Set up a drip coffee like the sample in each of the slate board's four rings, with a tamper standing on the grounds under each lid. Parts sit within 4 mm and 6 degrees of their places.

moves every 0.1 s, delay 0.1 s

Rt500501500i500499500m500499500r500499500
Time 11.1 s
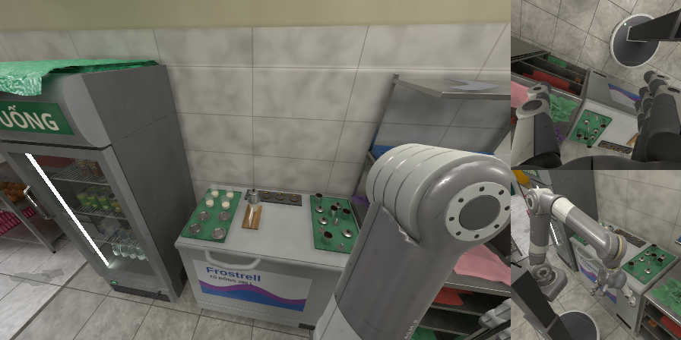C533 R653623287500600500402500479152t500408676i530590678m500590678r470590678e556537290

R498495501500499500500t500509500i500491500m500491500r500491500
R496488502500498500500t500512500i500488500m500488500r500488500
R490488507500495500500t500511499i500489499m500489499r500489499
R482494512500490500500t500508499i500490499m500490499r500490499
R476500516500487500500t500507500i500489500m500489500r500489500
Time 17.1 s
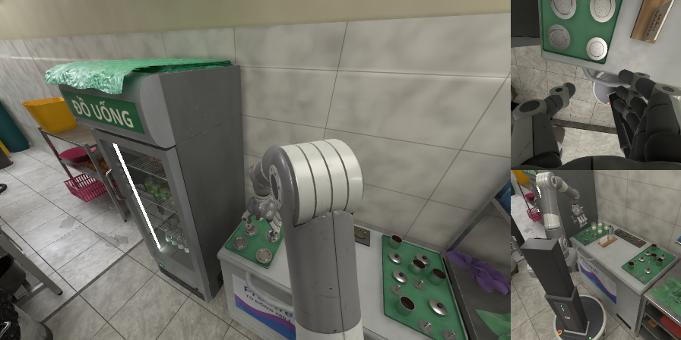C533 R511662381500600500595500470072t500452676i530546678m500546678r470546678e526540296

B527501523
B515501511
R503499498 B505500501
R502499499 B500500488
B499500473
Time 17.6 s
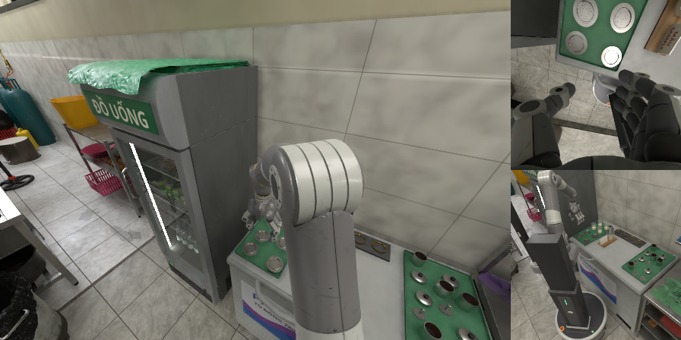C533 R512662381500600500595500470072t500452676i530546678m500546678r470546678e524540299

R501500501500501500500 B500500459
B500500447
R502500500 B500500438
B500500432
B500500430
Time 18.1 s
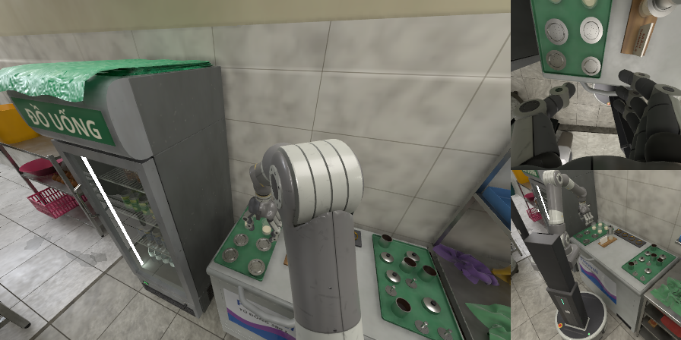C533 R512662381501600500595499469072t500452676i530546678m500546678r470546678e523540298

B500500432
B500500437
B500500445
B500500456
R499500500 B500500470
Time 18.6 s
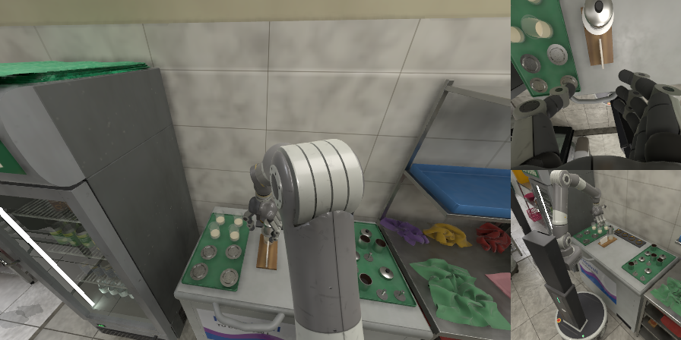C533 R512662381500600500595500469072t500452676i530546678m500546678r470546678e523540299

B500500485
R498500499
hold
hold
hold
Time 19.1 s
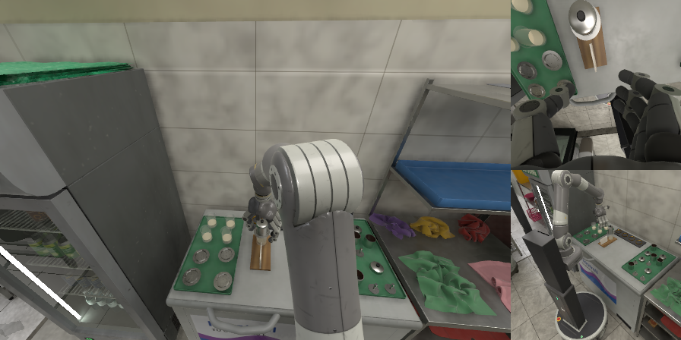C533 R511662381500600500595500469072t500452676i530546678m500546678r470546678e524540299

R499500501
R492503506
R483508513
R473513522
R465516528
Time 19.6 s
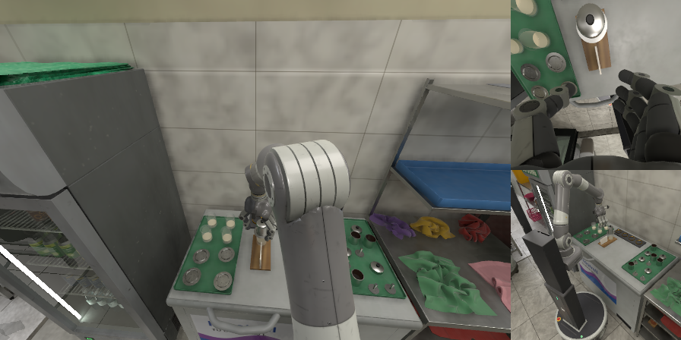C533 R506664385500600500595499469072t500452676i530546678m500546678r470546678e522542302

R461518530500500499500
R461519531
R462521530501501500500
R464523530
R466527528
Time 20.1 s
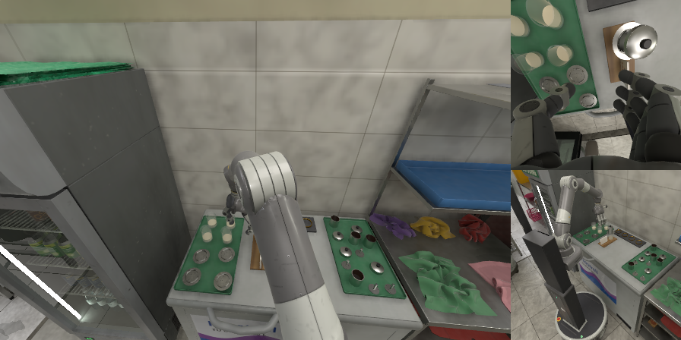C533 R485675402502600499595498468072t500452676i530546678m500546678r470546678e509555319

R467531526501500500500
R469535524
R472536522
R479530517
R486520511
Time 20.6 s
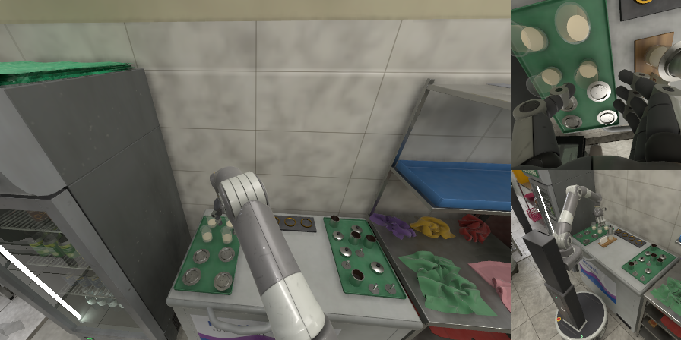C533 R468693415503600498595497468072t500452676i530546678m500546678r470546678e498576333

R493509506
R498502502
hold
R501500500500500500500
hold
